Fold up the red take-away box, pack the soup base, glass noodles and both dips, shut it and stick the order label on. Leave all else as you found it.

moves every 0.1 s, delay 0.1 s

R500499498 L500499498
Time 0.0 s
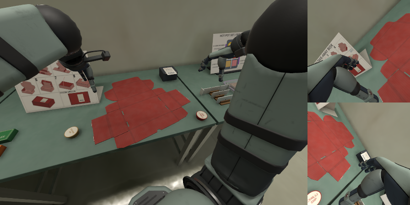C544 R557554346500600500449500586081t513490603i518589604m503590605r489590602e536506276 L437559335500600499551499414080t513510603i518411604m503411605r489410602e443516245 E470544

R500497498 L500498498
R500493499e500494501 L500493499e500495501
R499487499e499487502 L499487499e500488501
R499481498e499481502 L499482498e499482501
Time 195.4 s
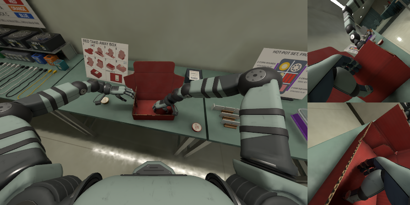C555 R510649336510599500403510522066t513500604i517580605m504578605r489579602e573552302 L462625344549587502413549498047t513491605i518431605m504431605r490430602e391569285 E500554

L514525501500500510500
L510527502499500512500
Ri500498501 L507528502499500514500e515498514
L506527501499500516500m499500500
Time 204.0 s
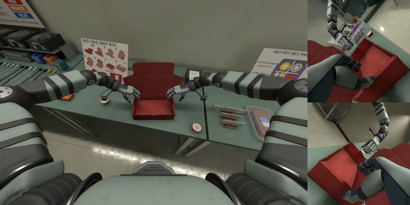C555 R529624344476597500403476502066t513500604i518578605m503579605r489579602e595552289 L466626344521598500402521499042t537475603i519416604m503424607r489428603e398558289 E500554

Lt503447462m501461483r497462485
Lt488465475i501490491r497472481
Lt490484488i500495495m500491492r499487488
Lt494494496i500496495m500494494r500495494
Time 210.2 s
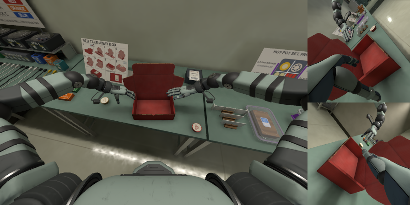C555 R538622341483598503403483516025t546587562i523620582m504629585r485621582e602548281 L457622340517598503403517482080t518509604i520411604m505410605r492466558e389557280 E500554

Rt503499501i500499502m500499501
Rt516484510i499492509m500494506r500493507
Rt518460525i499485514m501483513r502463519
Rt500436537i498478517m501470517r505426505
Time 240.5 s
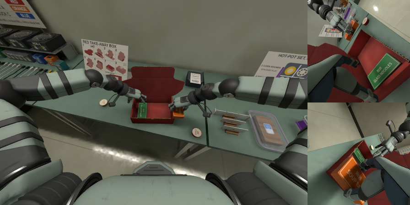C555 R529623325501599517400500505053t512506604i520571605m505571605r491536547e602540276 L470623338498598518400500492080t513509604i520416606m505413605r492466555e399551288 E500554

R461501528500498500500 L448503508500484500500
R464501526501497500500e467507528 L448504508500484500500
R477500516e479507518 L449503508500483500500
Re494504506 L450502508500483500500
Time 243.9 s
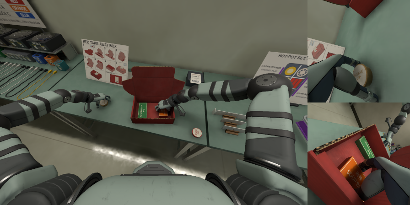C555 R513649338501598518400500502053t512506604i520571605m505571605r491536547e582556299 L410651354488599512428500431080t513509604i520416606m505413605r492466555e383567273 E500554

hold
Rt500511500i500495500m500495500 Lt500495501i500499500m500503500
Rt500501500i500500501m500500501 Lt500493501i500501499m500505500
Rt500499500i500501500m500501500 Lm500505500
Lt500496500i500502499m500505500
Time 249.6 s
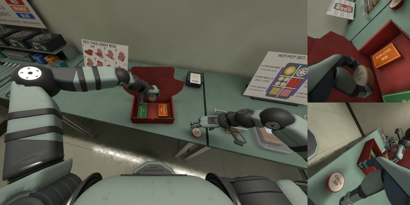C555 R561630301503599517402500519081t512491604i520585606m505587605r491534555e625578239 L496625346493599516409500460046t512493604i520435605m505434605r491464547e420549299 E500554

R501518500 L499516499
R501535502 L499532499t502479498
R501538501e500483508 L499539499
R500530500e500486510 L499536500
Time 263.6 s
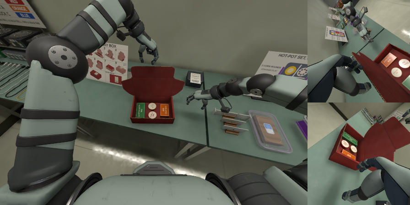C555 R554615326500600500412500548065t512501604i520579606m505578605r492534555e613544261 L491570358486599500401486502035t513484604i520436605m506437605r492466555e451531293 E500554

L499499497
R498499499 L498499496
L497499497
hold
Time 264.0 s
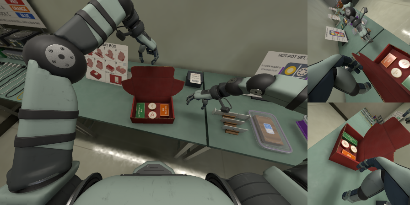C555 R554615327500600500412500548065t512501604i520579606m505578605r492534555e613544261 L491570358486599500401486502035t513484604i520436605m506437605r492466555e451530293 E500554

hold
hold
Rt500503500i500499500m500498500 L499508498
Rt500506500i500495500m500494500 L499516498501500500500
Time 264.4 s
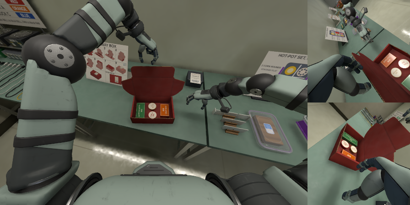C555 R554615326500600500412500548065t512501604i520579606m505578605r492534555e613544261 L490570358486599500401486502035t513484604i520436605m506437605r492466555e451530293 E500554

Rt500509500i500492500m500491500 L498515495502500500500
Rt500511500i500490500m500489500 L498508490504500499500
Rt500505500i500490500m500495500 L498506486505501500500e479495497
Rt500504500i500496500m500495500 L497507485507501501500e476496496
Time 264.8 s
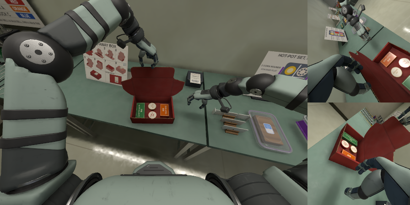C555 R554615327500600500412500548045t513511604i520569606m505567605r492534555e612544261 L490575356487599504401487501034t513484604i520436605m506439604r492466555e444529293 E500554

Rt500503500i500496500m500496500 L497508487512502501500m500497502e468497494
Rt500503500m500497500 L497510488516502500500m499496502
Rt500507499i500494499m500497499r500500499 L496510489518502500500m500495503
Rt500501500i500499500m500499500r501500500 L496511489519502501500m500493504
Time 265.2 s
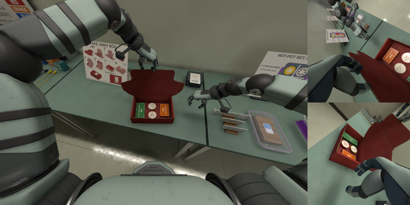C555 R554615327500600500412500548037t513514604i520564606m505563605r492534555e612544262 L491576351488596524401487502033t513484604i520436605m505440602r492466555e431527290 E500554

Rr500500501 L496514488518502501500
Rm500501500r500500501 L496517485517502501500m501492505
Rt500499500 L496522482515502502500m501491505
L495527480513501502500m501489506
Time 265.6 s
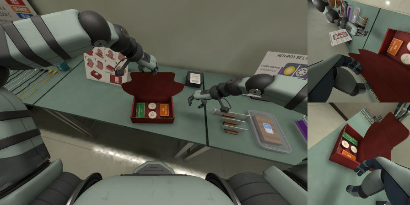C554 R554615327500600500412500548035t512515604i520563606m505563605r492534556e613544263 L491578347491586551401488502033t513484604i520436605m504441602r492466555e418527285 E500554

L495534483511501502500m502487506
L495537489509501502500e488514504
L499527492510501500500m500502498
L499525492510501500500m500506497
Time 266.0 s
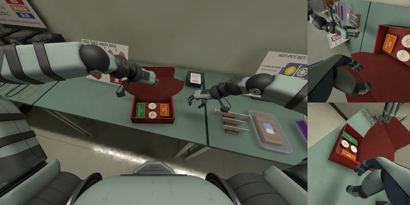C555 R554615327500600499412500548036t512515604i520563606m505563605r492534556e613543261 L490589340490576564401486502039t513484604i520436605m506430608r492466555e411530282 E500554

L499526496510502500500
L499526502509502500500m500503499
L499526509508501500500
L499521511505500500500
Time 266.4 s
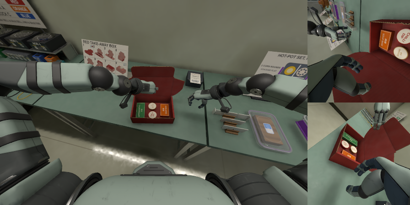C555 R554615327500600500412500548036t512515604i520563606m505563605r492534556e613544262 L490600341492567574401486502036t513485604i520436605m506436605r492466555e409536287 E500554

L499501502499500500500
L500477491493499500500
L500464487488498500500e502480487
L500464489486498500500e503483489
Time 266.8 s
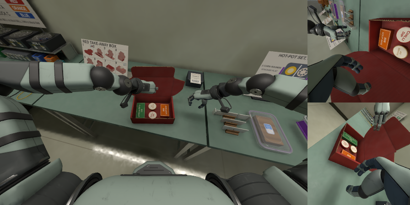C555 R554615326500600500412500548036t512515604i520563606m505563605r492534556e613544261 L490598340491570571401486502035t513485604i520436605m505436605r492466555e409536286 E500554

L499465496485498500500
L499467501485498500500
L499469497484498500500
L500474492485498500500
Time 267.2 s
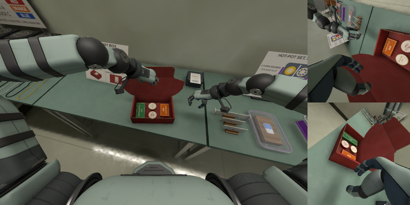C555 R554615327500600500412500548036t512515604i520563606m505563605r492534556e613544261 L490584339489583554401486502035t513485604i520436605m505436605r492466555e411529282 E500554

L500484492491499500500
L499494495
hold
hold
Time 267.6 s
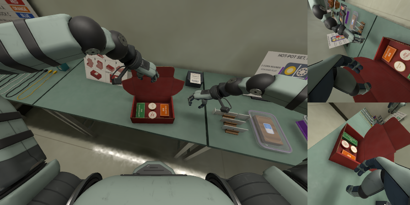C555 R554615327500600500412500548036t512515604i520563606m505563605r492534556e613544262 L490579336489589544401486502035t513485604i520436605m505436605r492466555e414525281 E500554

L499500500
hold
L500493505497499502500
L500482515491498505500
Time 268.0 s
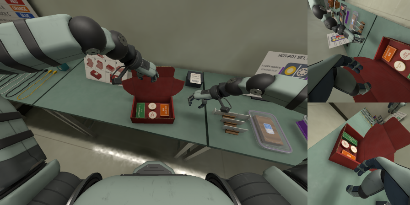C555 R554615327500600500412500548036t512515604i520563606m505563605r492534556e613544261 L490579337488589544401486502035t513485604i520436605m505436605r492466555e414525281 E500554

L501476523487498507500
L502476525486498507500
L501484525485497505500
L500494525485496503500
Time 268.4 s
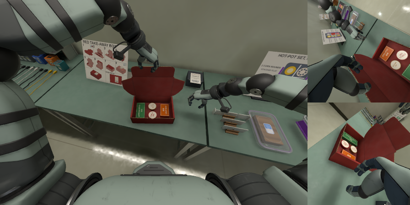C555 R554615327500600500412500548036t512515604i520563606m505563605r492534556e613544261 L490570346479594526403477502035t513485604i520436605m505436605r492466555e430521283 E500554

L499504526485496501500
L499508527485496500500
L499507520488497500500
hold
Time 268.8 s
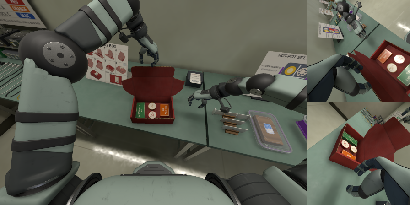C555 R554615327500600500412500548036t512515604i520563606m505563605r492534556e613544261 L490572357476597503403476502035t513485604i520436605m505436605r492466555e454528291 E500554

L498499499
L498498496
hold
L499503499e504506503
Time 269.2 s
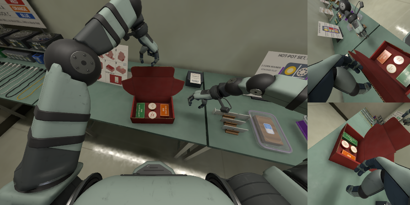C555 R554615326500600500412500548036t512515604i520563606m505563605r492534556e613544261 L491572358476597500403476502035t513485604i520436605m505436605r492466555e458532294 E500554

L499508500
L499510497
L498507493501500500500
L498504489502500500500
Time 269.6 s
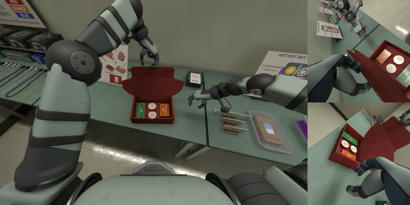C555 R554615326500600500412500548036t512515604i520563606m505563605r492534556e612544261 L491574357476597500403476502035t513485604i520436605m505436605r492466555e458532294 E500554

L498503488503500500500
L498505488502501500500
L499506489503501500500
L499506489504501500500
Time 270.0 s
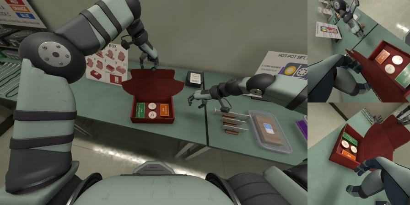C555 R554615327500600500412500548036t512515604i520563606m505563605r492534556e613544261 L490576354476597503403476502035t513485604i520436605m505437605r492466555e452529292 E500554

L498507487504501500500
L498509486505501500500e474502502
L498511486507502499500t500497500i500501500m500501500
L497513487508503499500t500492500i500504500m500503500r500500499
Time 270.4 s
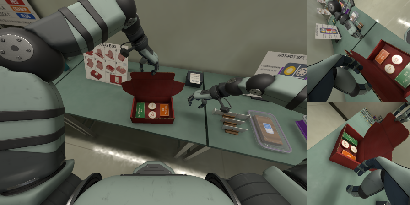C555 R554615327500600500412500548036t512515604i520563606m505563605r492534556e612544262 L491578349476596512403475501037t513486604i520436605m505438605r492466555e442527292 E500554

L497515487509503499500t500487499i500506500m500505499r500500497
L497514489508502499500t499487498i500505499
L498511495t498489498i500502499m501502499
Lt498493499m501499500r500500498
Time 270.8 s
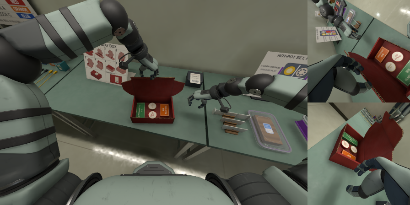C555 R554615327500600500412500548036t512515604i520563606m505563605r492534556e613544263 L490581345476594524403475501031t515484604i520441605m505441604r492466553e429528291 E500554

Lt498496500i500499501m501498501r500500498
Lt498498500i500498500m500497501
Lt498498500i500498500r500499499
R499499499 Lt498499500r500499501
L499509497503501499500i500498500m501496501
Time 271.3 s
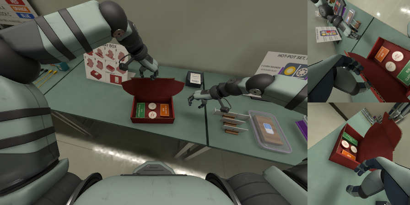C555 R554615327500600500412500548036t512515604i520563606m505563605r492534556e613544262 L490582344477594525403476501030t515483604i520440605m505442604r492466550e429528290 E500554

L499518492509503498500t498500500r500500502
L498525488514504497500m501495501r500501502
L497528489516504497500
L498528492518504497500
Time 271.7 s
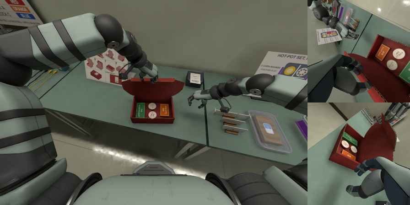C555 R554615327500600500412500548036t512515604i520563606m505563605r492534556e613544262 L490587342479591537403477501031t516484604i521438605m505442603r492466552e421530290 E500554

L498529495518504497500t499501500i499499500m501494502r500500503e479519502
L498528500518504498500m501493503e483522505
L498527505518504498500m501491504r500500502
L499525510517503498500i498501500m501491504
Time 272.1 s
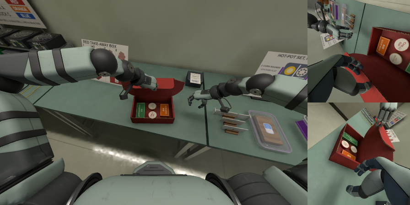C555 R554615327500600500412500548036t512515604i520563606m505563605r492534556e613544262 L490597341486578561402481501032t513484604i521436605m505442603r492466555e412537290 E500554

L499522514514503498500m501491503
L499517513510502499500m501492502
L499510507m501492502
Li501500500
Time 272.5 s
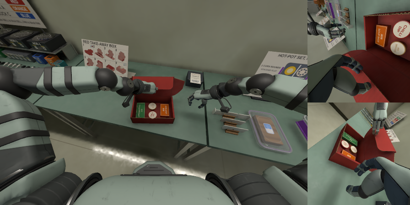C555 R554615327500600500412500548036t512515604i520563606m505563605r492534556e613544262 L490604346491564576401483502035t513484604i519437605m505436605r492466556e408545292 E500554

hold
Lm500497500
Lm500498500
Lm500499500
L499494495498499500500m500500501
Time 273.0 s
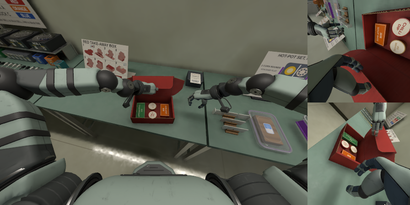C555 R554615327500600500412500548036t512515604i520563606m505563605r492534556e613544262 L490605346491563577401483502037t513484604i520437605m506433606r492466556e408546292 E500554

L499482486495499499500
L499471482491499498500m500501500
L499466483487498498500m500501499
L499464490485497499500m500502499
